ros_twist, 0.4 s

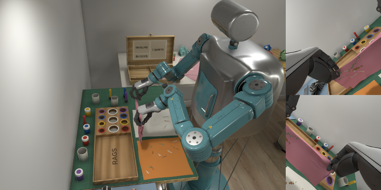R 446 -149 962, 17 0 -99, 99 -1 17, 0, tips 11 53 117, 20 37 120, 4 65 123. L 457 53 965, 17 0 -99, -99 1 -17, 0, tips 15 -39 124, 21 -54 125, 4 -54 125. Base. Camera 598 814 1696, -15 -80 -59, -99 15 4

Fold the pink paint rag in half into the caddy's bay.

right_twist: {linear: {x: 0.092, y: 0.112, z: 0.001}, angular: {x: -0.01, y: -0.12, z: 0.01}}
right_gripper: {position: 0.000}
right_thumb: {thumb_x: 0.000, thumb_y: 0.000, thumb_z: 0.000}
right_index: {index_x: 0.000, index_y: 0.000, index_z: 0.000}
right_middle: {middle_x: 0.000, middle_y: 0.000, middle_z: 0.000}
left_twist: {linear: {x: 0.092, y: 0.113, z: 0.002}, angular: {x: 0.00, y: -0.13, z: 0.02}}
left_gripper: {position: 0.000}
left_thumb: {thumb_x: 0.000, thumb_y: 0.000, thumb_z: 0.000}
left_index: {index_x: 0.000, index_y: 0.000, index_z: 0.000}
left_middle: {middle_x: 0.000, middle_y: 0.000, middle_z: 0.000}
cmd_vel: {linear: {x: 0.000, y: 0.000}, angular: {z: 0.000}}
